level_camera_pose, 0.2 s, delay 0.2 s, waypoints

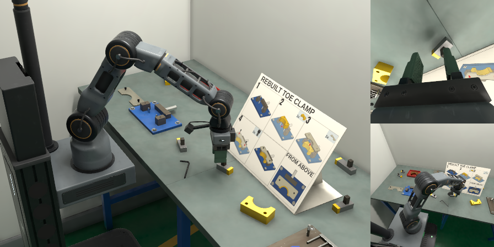R 110 904 1308, 1 100 0, -6 0 100, 42. Base. Camera 985, 0 51 86, 100 0 0
R528726577501600500494500600042 B500500500

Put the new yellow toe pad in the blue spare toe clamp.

R537726556501600500525500597042
